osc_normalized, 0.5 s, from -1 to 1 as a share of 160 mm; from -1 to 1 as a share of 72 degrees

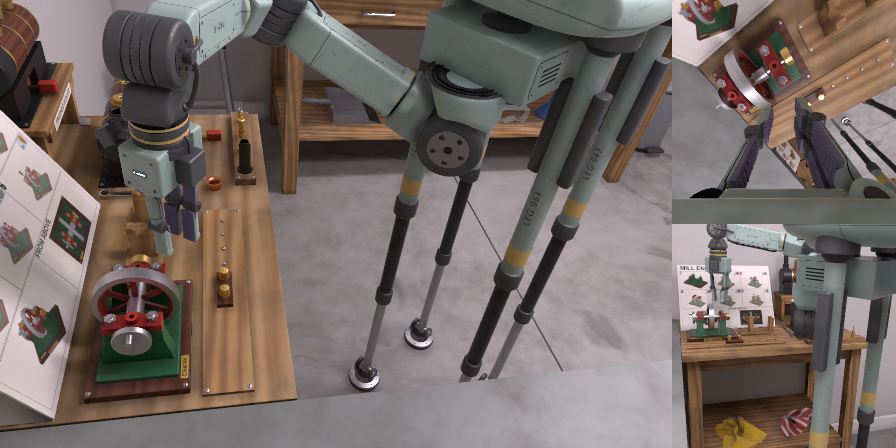R 713 -74 174, 0 -1 -100, -91 -41 0, 27. Base. Camera 955 425 666, -56 -51 -65, -73 68 9

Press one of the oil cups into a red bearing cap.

[-0.272, 0.033, -0.326, 0.000, 0.001, -0.492, 0.55, 0.000, 0.000, 0.000]
